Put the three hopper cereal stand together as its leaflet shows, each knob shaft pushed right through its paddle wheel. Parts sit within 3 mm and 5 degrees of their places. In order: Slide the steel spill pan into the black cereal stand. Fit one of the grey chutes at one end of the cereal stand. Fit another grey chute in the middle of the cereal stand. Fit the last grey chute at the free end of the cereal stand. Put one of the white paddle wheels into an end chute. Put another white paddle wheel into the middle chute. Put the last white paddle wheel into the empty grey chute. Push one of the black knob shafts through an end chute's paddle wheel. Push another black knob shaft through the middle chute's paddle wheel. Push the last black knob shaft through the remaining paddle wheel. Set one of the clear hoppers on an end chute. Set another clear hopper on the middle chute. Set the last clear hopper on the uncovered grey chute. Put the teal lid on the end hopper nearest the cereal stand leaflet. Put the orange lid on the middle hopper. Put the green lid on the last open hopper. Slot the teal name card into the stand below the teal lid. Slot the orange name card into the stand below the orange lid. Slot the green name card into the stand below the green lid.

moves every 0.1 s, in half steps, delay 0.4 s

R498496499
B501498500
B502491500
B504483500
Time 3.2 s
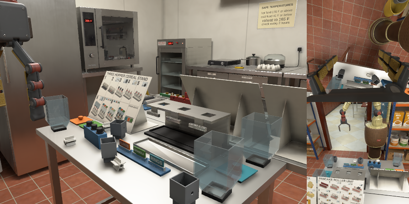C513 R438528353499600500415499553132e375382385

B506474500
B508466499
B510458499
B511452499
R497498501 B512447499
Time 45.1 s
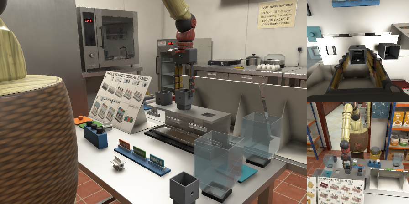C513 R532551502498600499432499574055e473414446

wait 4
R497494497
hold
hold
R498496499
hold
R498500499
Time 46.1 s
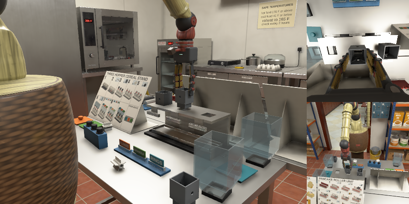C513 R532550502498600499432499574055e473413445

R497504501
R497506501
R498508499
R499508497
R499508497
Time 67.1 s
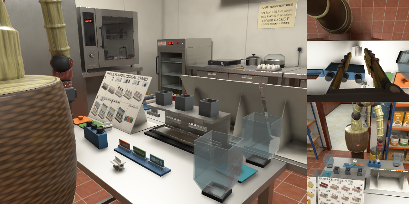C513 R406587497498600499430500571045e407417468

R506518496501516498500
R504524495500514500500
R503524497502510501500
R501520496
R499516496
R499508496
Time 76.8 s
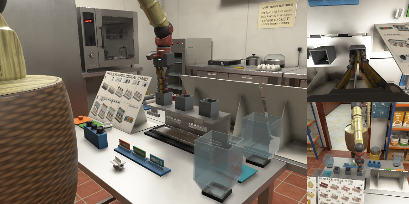C513 R511556525499600499432500574002e463419459

R501490496
R501480496
R499462497
R494450498500500500532
R478450501500502500500
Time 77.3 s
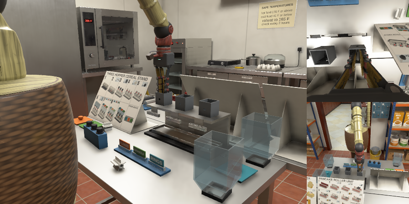C513 R511556525499600499432500574013e463419459

R458462505
R428482512500504500500
R407496519500506500500
R396508521499506502500
R397514524
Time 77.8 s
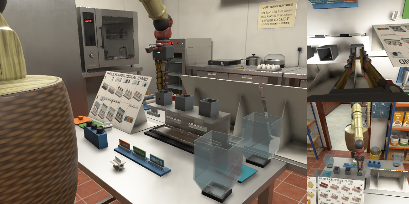C513 R509547526499600499433500574013e460414457

R402530520499504502500
R408544517
R415558515502504501500
R419564515
R421568513502502501500
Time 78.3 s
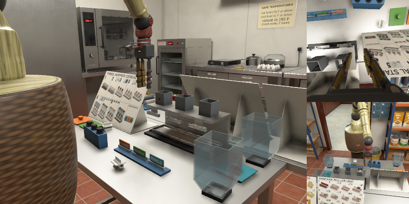C513 R486547531499600499435500576044e449409460

R421570513501502503500
R423572514501502503500
R425574515502502501500
R426572513502502501500
R430568512502502501500
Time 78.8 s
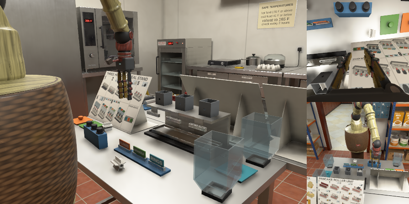C513 R464563536500600499438501578045e439416468

R444552509502502501500
R463534504
R482514502
hold
hold
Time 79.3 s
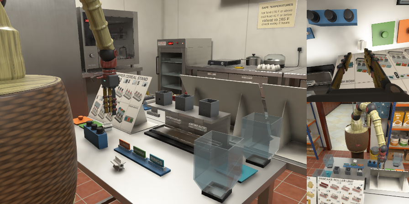C513 R444582540499600499439501580045e430429477

hold
hold
hold
R501504496500506500500
R502512494500510500471
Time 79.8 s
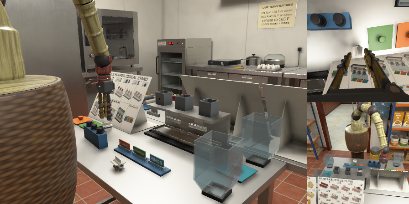C513 R439588541499600499440500580045e427433479

R502524494500510500500
R501530496500508500500
R499528496500506500500
R501518498
hold
R501498498
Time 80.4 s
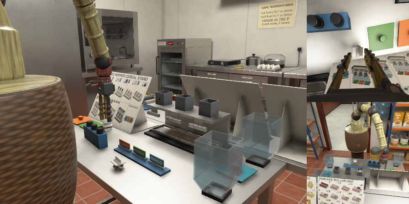C513 R439591541499600499444500583045e427436480

R499496497500500500483
hold
R501496498
hold
hold
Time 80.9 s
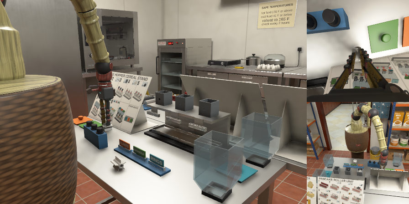C513 R439596541499600499446500584016e428440481

hold
hold
hold
hold
hold
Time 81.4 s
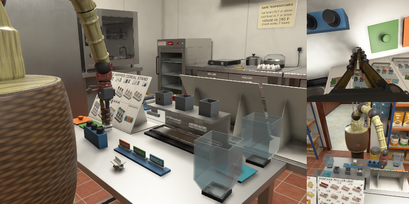C513 R439596541499600499446501584002e428440482

hold
hold
R501494496
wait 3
R501486498
R501470496
R506446496502500501500
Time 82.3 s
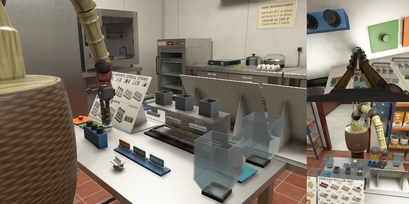C513 R439595541499600499446501584002e428440481

R511428491
R529416484502498501500
R548414476
R565420469500496500500
R577426465503496499500
R584430463503496497500
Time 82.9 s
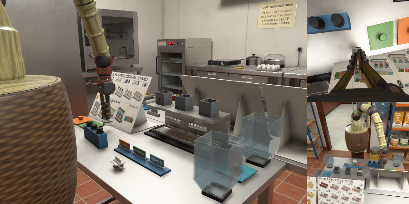C513 R440586540499600500446499584002e428432478

R585430461503496497500
R583432461501496496500
R583432461501496496500
R586434459501496496500
R589436461501496496500
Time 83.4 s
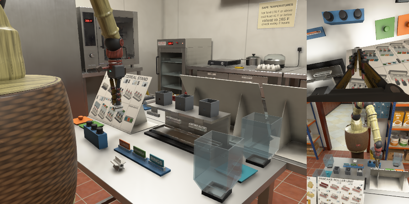C513 R457567533499600503444497583002e436415467

R590438459501496496500
R590440459501496496500
R591450457501496496500
R595460456502496494500
R600474456502494494500
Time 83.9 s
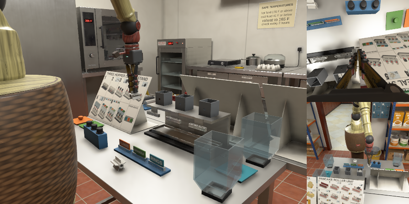C513 R479550523502600505441497580002e445404455

R602484454502494494500
R605492453503494492500
R602496454503494492500
R589504456500494494500
R574510464500494494500
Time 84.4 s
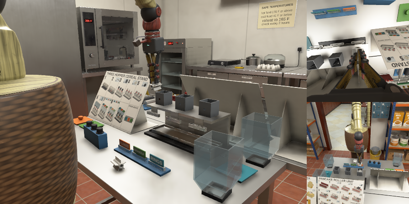C513 R504539513505600508437497578002e454398445

R544518477
R518518491
R501512498
hold
R496496499501500498500
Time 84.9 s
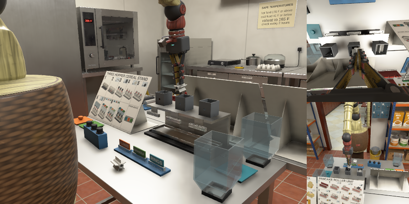C513 R528540502508599510433498574002e465402439

hold
hold
hold
hold
hold
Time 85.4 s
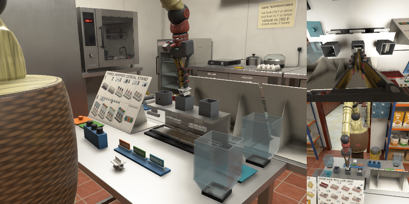C513 R531543501510599510432499574002e467404439

R496498501
hold
hold
hold
hold
R498500499
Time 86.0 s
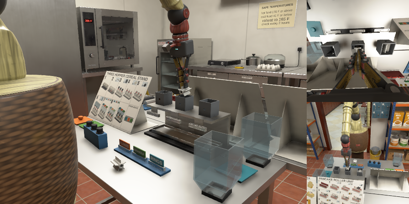C513 R531543501510599510432499574002e467404439

R498506499
R498508499
R498508499
R497504497
R495504496
R495500496
R497500497497500503500
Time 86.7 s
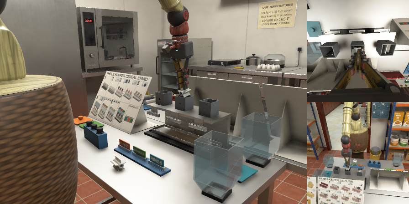C513 R531545501510599510432499574002e467405440

R501500498494500506500
R502504501490500509500
R503508503489500513500
R503508503490500511500
R502506501493500508500
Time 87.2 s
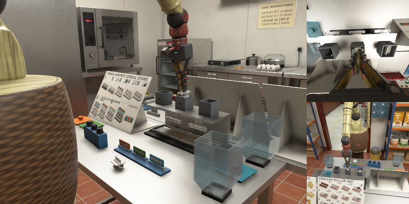C513 R530546501509599509432499574002e468406440

R500506500494500504500
R498506499497500503500
R498508499
R498510499
R498508499
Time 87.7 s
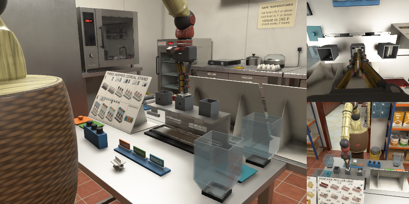C513 R531549502500600501432499574002e472412444

R498508499
R498508499
R499508497
R499508497
R498508499
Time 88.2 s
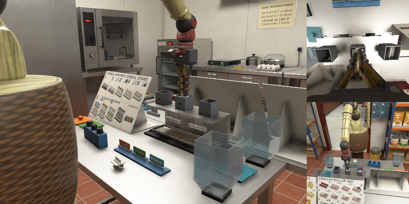C513 R532552502498600499432499574002e474415446

R496508499
R496506499
R499504497
hold
hold
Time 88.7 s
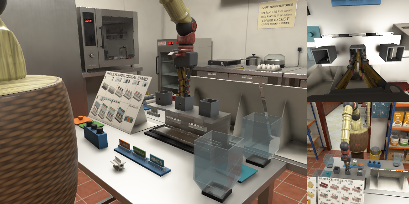C513 R532555502498600499432499574002e474417446

hold
R496498499500500500510
R496498499500500500507
hold
hold
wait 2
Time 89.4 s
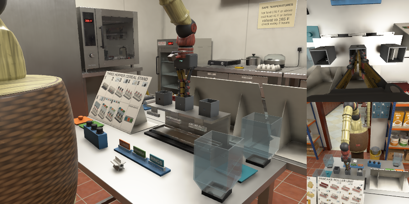C513 R532556502498600499432499574002e475418447

hold
hold
R498486499
R498474499
R498456499
R495448496500500500532
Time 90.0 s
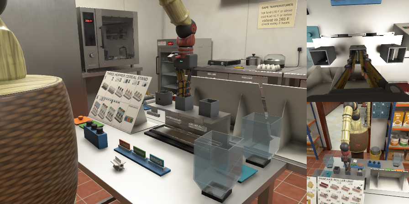C513 R532556502498600499432499574013e475418447

R487450487500508500500
R472464476500520500500
R453484459498534499500
R438498445498544499500
R429518436499552502500
